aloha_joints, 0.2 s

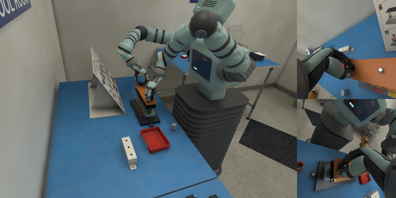R joints 97 51 -81 93 162 -94 -60, 437 -78 150, 0 1 -100, -80 60 1, 25, tips 13 21 105, 20 57 105, 5 60 105. L joints 138 35 -119 121 115 -87 173, 436 81 149, 0 0 -100, -73 -68 0, 23, tips 13 -22 104, 20 -57 105, 5 -58 106. Torso joints 203. Base. Camera 732 786 619, -32 -78 -53, -94 33 7
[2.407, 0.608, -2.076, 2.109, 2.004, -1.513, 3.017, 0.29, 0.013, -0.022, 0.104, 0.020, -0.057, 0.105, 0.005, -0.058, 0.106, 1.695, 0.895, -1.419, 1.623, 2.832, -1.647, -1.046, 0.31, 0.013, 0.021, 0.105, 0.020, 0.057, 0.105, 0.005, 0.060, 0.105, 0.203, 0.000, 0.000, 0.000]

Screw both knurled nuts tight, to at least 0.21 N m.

[2.370, 0.671, -2.053, 2.177, 1.844, -1.486, 2.908, 0.06, 0.016, -0.051, 0.091, 0.018, -0.041, 0.099, 0.004, -0.041, 0.098, 1.690, 0.963, -1.437, 1.703, 2.738, -1.449, -0.939, 0.09, 0.014, 0.034, 0.101, 0.019, 0.052, 0.104, 0.005, 0.053, 0.103, 0.204, 0.000, 0.000, 0.000]
